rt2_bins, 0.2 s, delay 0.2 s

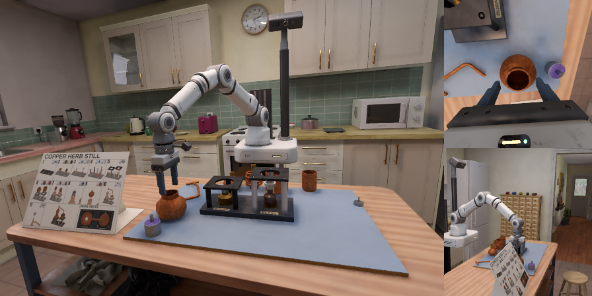R 707 -219 123, 0 0 -100, 100 2 0, 77. Base. Camera 1360 196 402, -93 -30 -20, -29 95 -7

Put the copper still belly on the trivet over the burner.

0 128 128 123 128 128 128 76 128 128 128
